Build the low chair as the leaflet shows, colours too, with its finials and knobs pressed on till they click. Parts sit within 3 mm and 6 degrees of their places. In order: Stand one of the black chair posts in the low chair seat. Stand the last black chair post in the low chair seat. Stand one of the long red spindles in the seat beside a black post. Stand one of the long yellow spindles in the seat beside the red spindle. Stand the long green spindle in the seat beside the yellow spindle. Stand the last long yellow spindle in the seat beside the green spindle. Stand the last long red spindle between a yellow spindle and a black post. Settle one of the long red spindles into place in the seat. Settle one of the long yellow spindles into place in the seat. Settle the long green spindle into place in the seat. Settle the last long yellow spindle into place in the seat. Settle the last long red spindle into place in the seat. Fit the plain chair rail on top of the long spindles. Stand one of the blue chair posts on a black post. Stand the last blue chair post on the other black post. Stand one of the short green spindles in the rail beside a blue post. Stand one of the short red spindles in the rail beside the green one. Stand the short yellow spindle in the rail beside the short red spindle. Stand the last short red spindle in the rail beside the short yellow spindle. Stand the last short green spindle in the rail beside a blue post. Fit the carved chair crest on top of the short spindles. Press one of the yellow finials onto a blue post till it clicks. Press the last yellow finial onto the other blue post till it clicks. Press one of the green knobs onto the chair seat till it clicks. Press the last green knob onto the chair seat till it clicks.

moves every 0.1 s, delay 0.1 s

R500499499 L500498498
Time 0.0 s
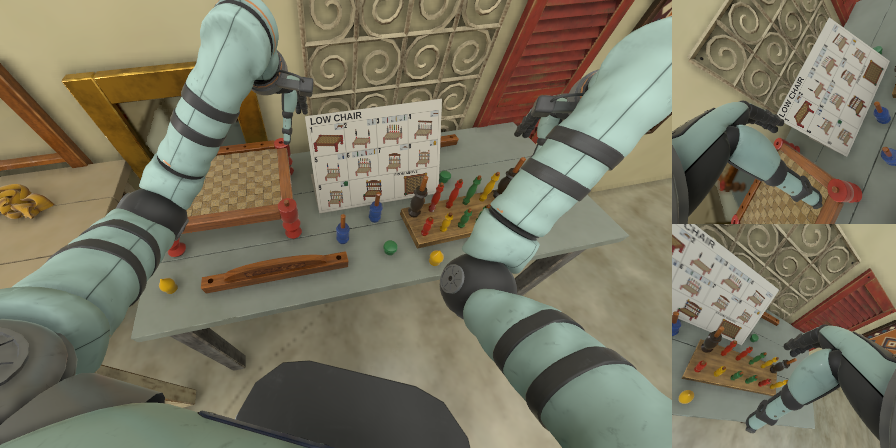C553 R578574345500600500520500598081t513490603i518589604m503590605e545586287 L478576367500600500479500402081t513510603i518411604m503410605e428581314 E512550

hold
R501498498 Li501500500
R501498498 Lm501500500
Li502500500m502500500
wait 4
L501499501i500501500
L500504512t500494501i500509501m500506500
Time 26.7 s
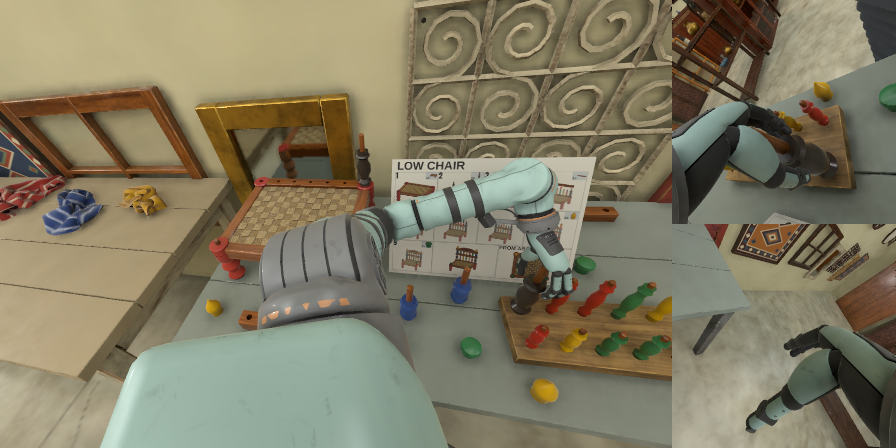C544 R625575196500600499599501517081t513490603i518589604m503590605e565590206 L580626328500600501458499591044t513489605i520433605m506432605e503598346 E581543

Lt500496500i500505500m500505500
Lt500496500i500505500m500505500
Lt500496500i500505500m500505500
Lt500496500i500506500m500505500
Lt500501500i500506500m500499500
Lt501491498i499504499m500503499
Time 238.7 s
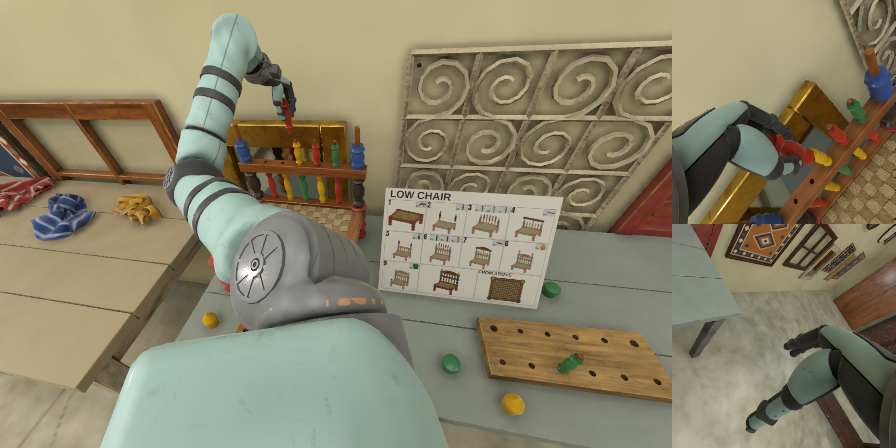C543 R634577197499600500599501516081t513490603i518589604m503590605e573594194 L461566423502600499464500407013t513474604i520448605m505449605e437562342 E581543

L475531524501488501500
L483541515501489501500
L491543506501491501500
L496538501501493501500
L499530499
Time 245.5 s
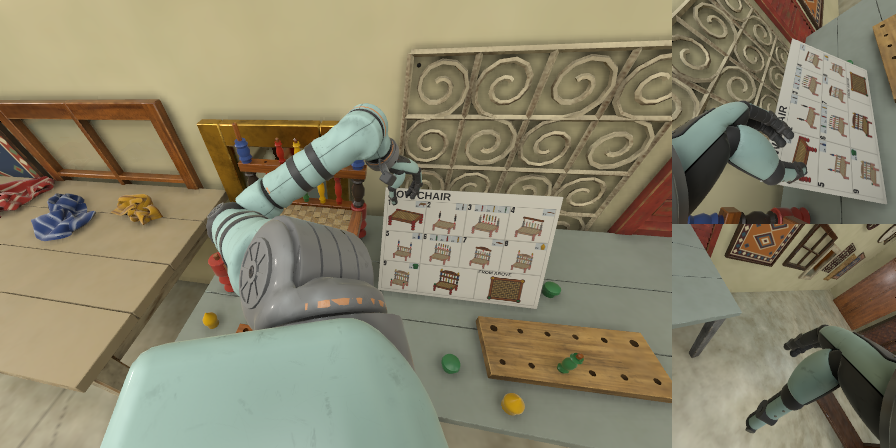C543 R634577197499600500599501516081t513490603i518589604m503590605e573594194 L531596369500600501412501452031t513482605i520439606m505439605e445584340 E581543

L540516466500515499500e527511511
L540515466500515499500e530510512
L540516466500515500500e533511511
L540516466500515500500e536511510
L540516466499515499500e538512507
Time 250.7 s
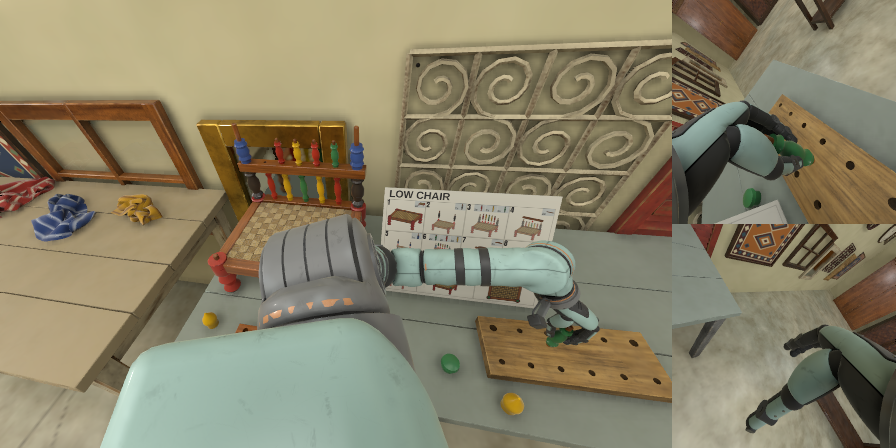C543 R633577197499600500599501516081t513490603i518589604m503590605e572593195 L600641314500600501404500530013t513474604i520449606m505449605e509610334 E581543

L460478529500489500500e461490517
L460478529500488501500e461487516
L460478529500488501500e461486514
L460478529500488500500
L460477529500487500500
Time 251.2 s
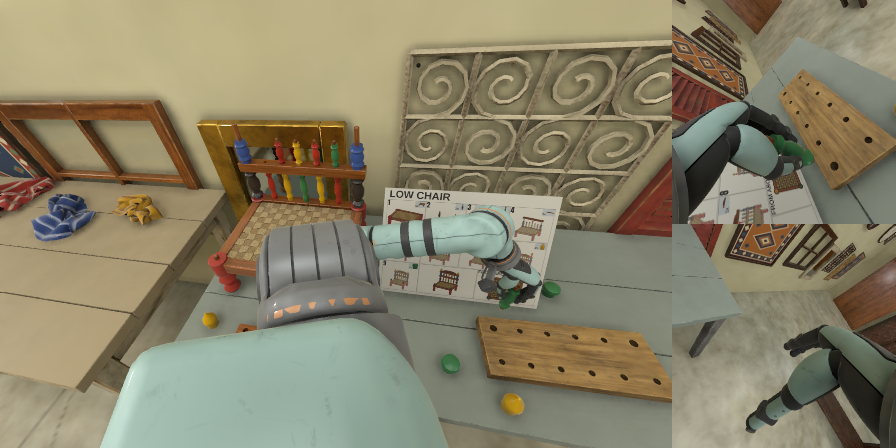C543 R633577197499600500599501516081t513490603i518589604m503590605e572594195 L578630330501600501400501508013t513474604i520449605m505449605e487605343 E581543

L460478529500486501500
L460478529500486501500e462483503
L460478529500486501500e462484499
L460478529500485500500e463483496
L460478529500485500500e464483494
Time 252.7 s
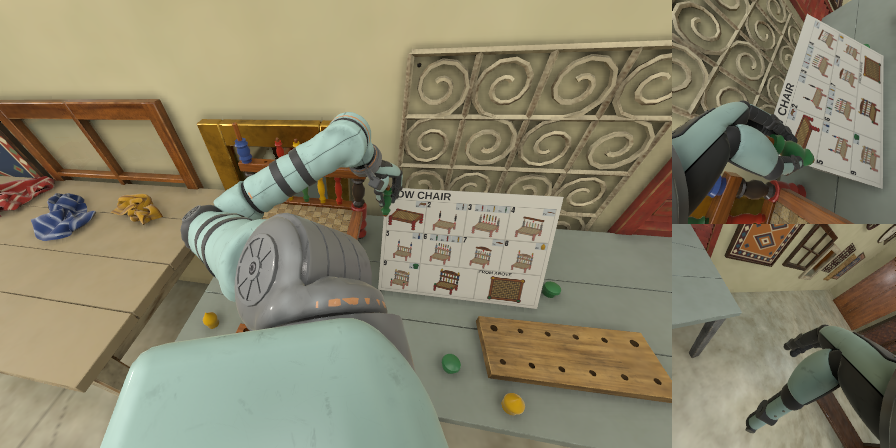C543 R634577197499600500599501516081t513490603i518589604m503590605e573594194 L521599373500600500421500438013t513474604i520449605m505449605e437581335 E581543

hold
L483489512501493500500
L466480524501486500500
L459478528500484500500
L459478528500484500500e491490494
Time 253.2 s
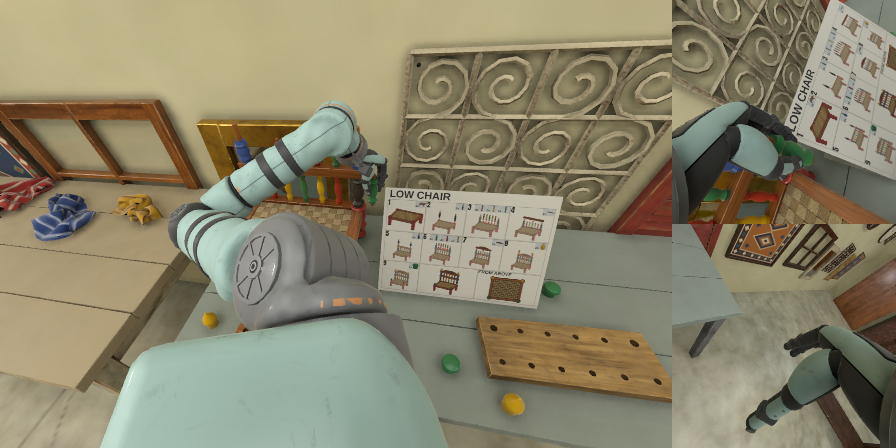C543 R634577197499600500599501516081t513490603i518589604m503590605e573594194 L511593380500600500430500428013t513474604i520449605m505449605e434578333 E581543

L460477528501485500500e498500497
L461477529501485501500e499498500
L461478529500485501500e497492501
L460477528500485501500e501495504
L460477528501485500500e503495506
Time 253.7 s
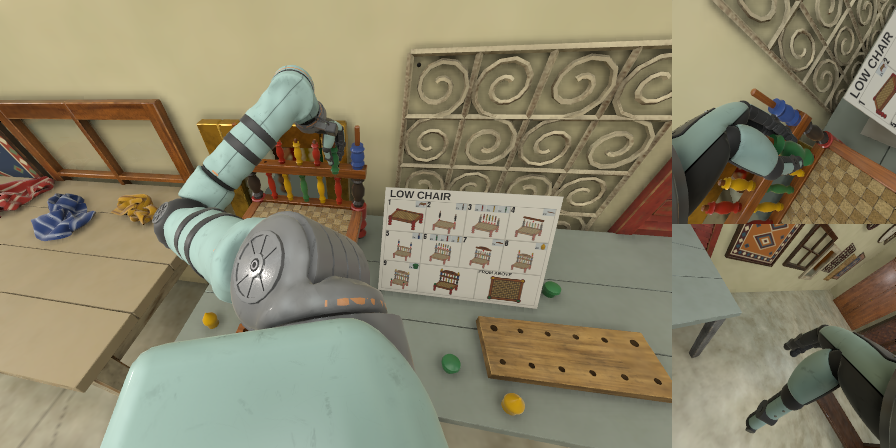C543 R634577197499600500599501516081t513490603i518589604m503590605e573593194 L489582396500600500454500411013t513474604i520449605m505449605e431574331 E581543

L460478529501485500500e501489506
L460478529501485501500e505491510
L460477528501486501500e511494515
L460478528500487501500e510491514
L460479529500487501500e507482513
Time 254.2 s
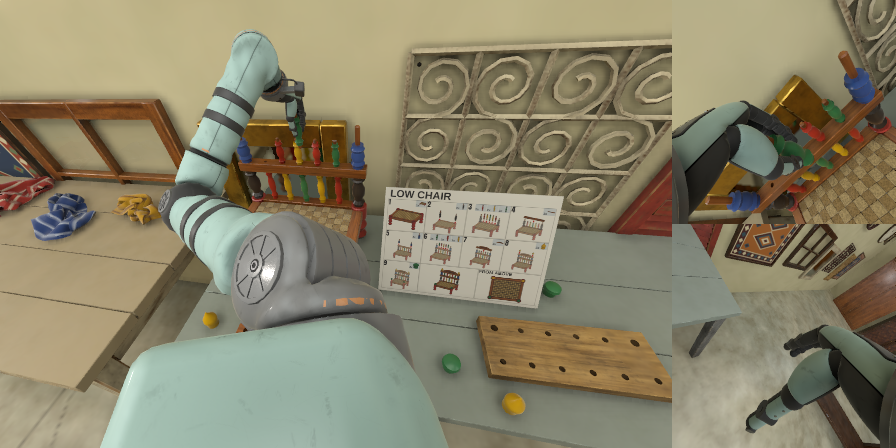C543 R634577197499600500599501516081t513490603i518589604m503590605e573593194 L467570412501600500479500402013t513474604i520449605m505449605e434569336 E581543

L459483530501487501500e507482512
L458487529502487501500e509484513
L458497529501488501500
L461509529501488501500
L469525524501489501500
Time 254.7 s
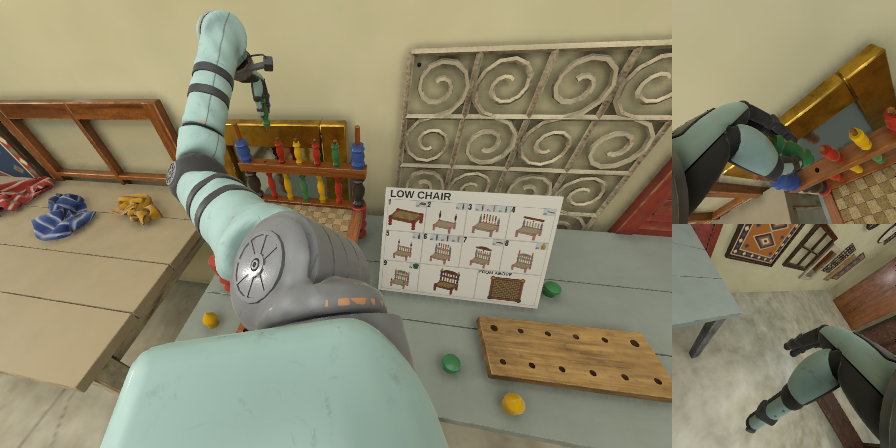C543 R634577197499600500599501516081t513490603i518589604m503590605e573593194 L445565428501600499502499400013t513474604i520449605m505449605e438560343 E581543

L477538517501490501500
L486543509501491501500
L494541503501493501500
L498533499501495501500
L500524498
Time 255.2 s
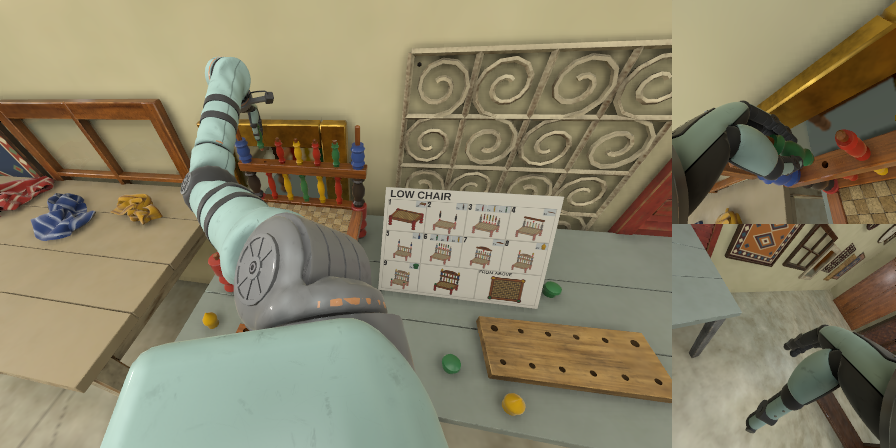C543 R634577197499600500599501516081t513490603i518589604m503590605e573593194 L436586435500600500519500402013t513474604i520449605m505449605e441567344 E581543

L500512499
hold
hold
hold
L499501499500500498500
L499504499500500497500
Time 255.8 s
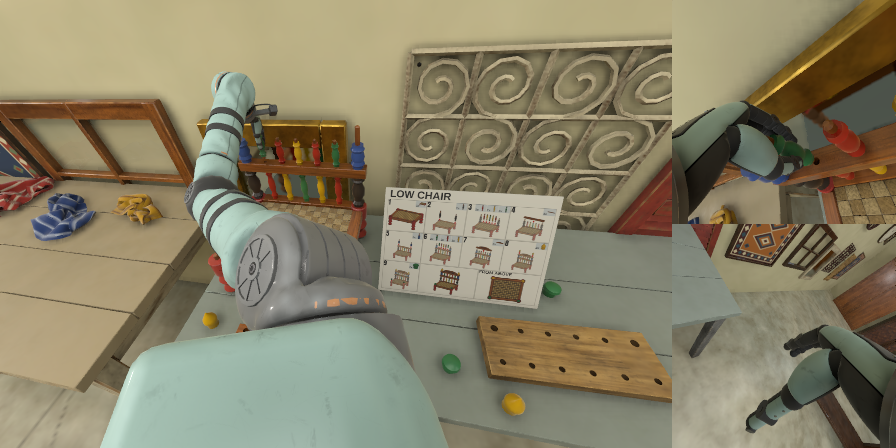C543 R634577197499600500599501516081t513490603i518589604m503590605e573593194 L436591435500600500520500402013t513474604i520449605m505449605e441571343 E581543

L499505499t502485495i499507498
L499505499
L499505498
L500504498
L500504499
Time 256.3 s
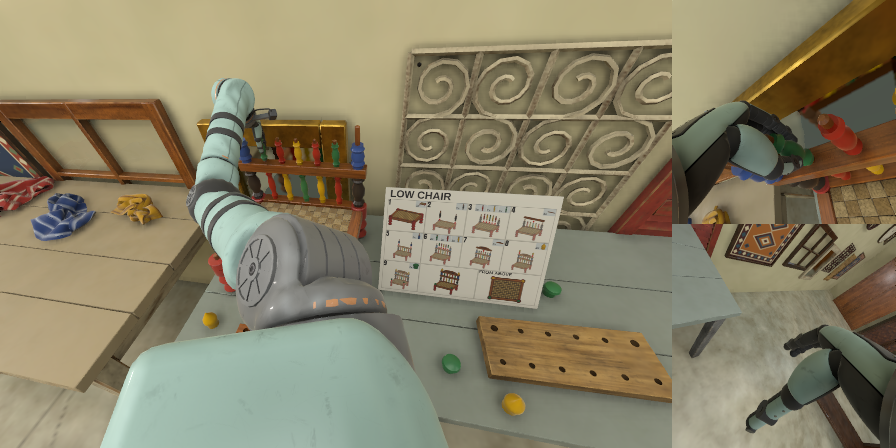C543 R634577197499600500599501516081t513490603i518589604m503590605e573593194 L436595435502600500520499402012t513474604i521449606m505449605e441572342 E581543

L500503499
L499501498
hold
L499499499
hold
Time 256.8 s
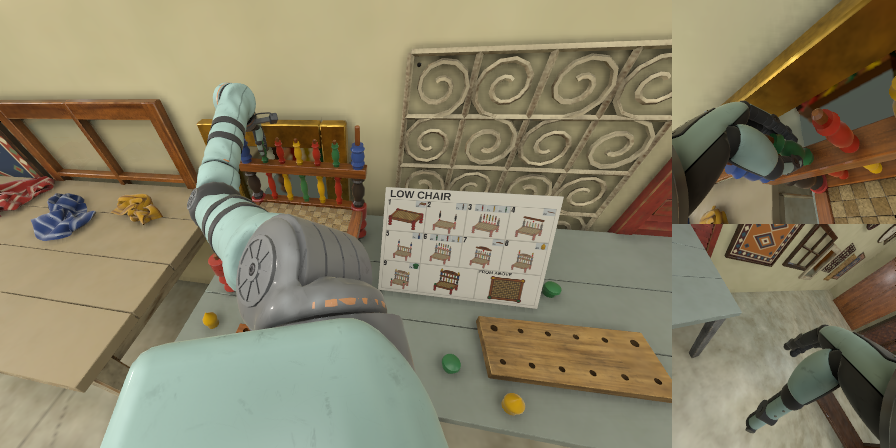C543 R634577197499600500599501516081t513490603i518589604m503590605e573593194 L436597435502600500520500402012t513474604i521449606m505449605e441574342 E581543

Lt501490497i499506498m499505498
Lt500496499i500502499m500502499
Lt500501500i500499500m500499500
Lt500501500i500498500m500498500
Lt500502500i500498500m500498500
Lt500502500i500497500m500497500
Lt500506500i500493500m500494500
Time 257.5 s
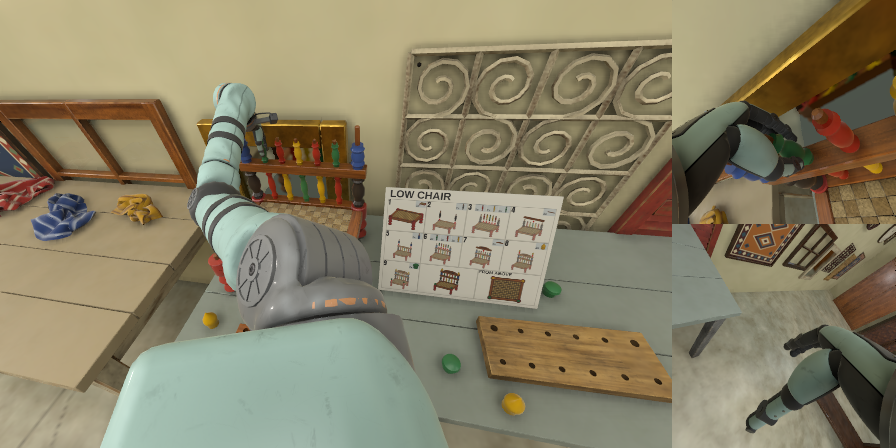C543 R634577197499600500599501516081t513490603i518589604m503590605e573593194 L436597435502600500520499402017t513476604i521447606m505447605e441573342 E581543

Lt500510500i499489500m500489500
Lt500515500i499485500m500485500
Lm500488500
Lt500507500
hold
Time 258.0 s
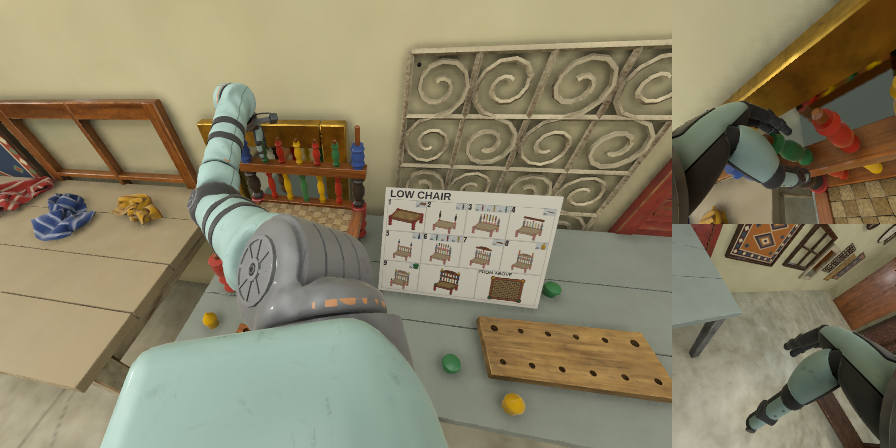C543 R634577197499600500599501516081t513490603i518589604m503590605e573593194 L436597435502600500520499402047t513490605i520431606m505431605e441573342 E581543

Lt500501500
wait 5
L500496499
L500486499
L499475498
L499465498500501499500
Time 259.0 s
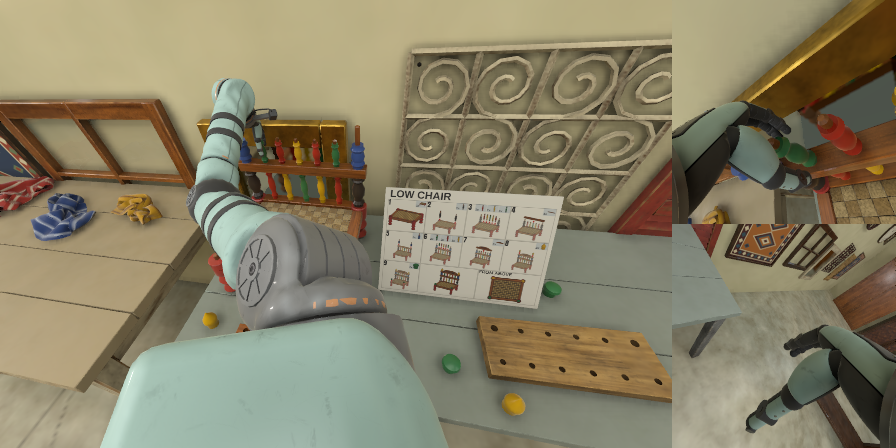C543 R634577197499600500599501516081t513490603i518589604m503590605e573593194 L436593435502600500520499402050t512492604i520430606m505430605e441572342 E581543

L499461498500503500500
L500469498500509500500
L500480498501516501500
L500487497501518501500
L501490495501519501500
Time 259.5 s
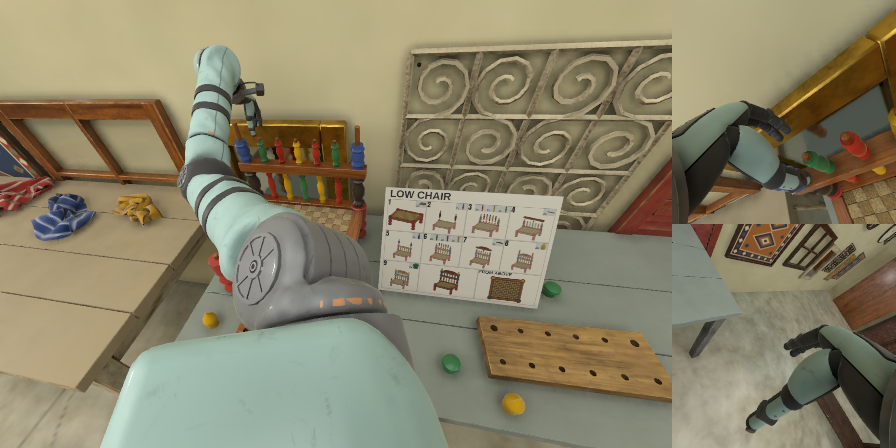C543 R634577197499600500599501516081t513490603i518589604m503590605e573593194 L436578435502600500502500400050t512492604i520430606m505430605e441563345 E581543

L501491494501519502500
L502493493502518502500
L503495491502519502500
L503496491501519502500
L503498490501518503500
